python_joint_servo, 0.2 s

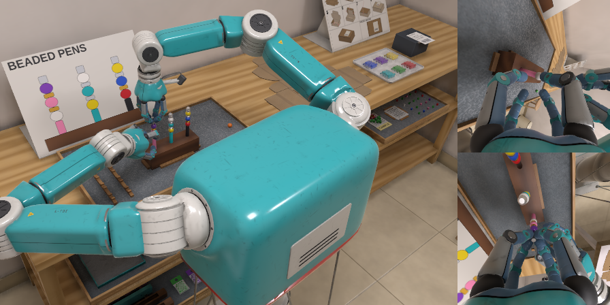R joints 118 22 -89 71 118 -84 -47, 466 34 186, 0 -1 -100, -45 89 0, 7, tips 0 -10 123, 10 0 123, 0 11 124, -11 0 123. L joints 63 62 -60 128 -123 37 73, 449 64 126, 40 -75 -52, 81 2 59, 31, tips 0 22 123, 22 0 123, 0 -22 123, -22 0 123. Torso joints 337. Base. Camera -418 564 930, 56 -52 -65, -65 -76 6
right.servo_j([2.055, 0.377, -1.559, 1.234, 2.053, -1.468, -0.822])
right.gripper.move(0.007)
right.move_thumb(0.000, -0.010, 0.123)
right.move_index(0.010, 0.000, 0.123)
right.move_middle(0.000, 0.011, 0.124)
right.move_ring(-0.011, 0.000, 0.123)
left.servo_j([1.100, 1.075, -1.049, 2.234, -2.139, 0.638, 1.279])
left.gripper.move(0.031)
left.move_thumb(0.000, 0.022, 0.123)
left.move_index(0.022, 0.000, 0.123)
left.move_middle(0.000, -0.022, 0.123)
left.move_ring(-0.022, 0.000, 0.123)
torso.move(0.337)
base.move(0.000, 0.000, 0.000)

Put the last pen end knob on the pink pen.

right.servo_j([2.048, 0.377, -1.561, 1.241, 2.047, -1.462, -0.819])
right.gripper.move(0.000)
right.move_thumb(0.000, -0.003, 0.120)
right.move_index(0.003, 0.000, 0.119)
right.move_middle(0.000, 0.000, 0.119)
right.move_ring(-0.002, 0.000, 0.118)
left.gripper.move(0.032)
left.move_thumb(0.000, 0.023, 0.123)
left.move_index(0.023, 0.000, 0.123)
left.move_middle(0.000, -0.023, 0.123)
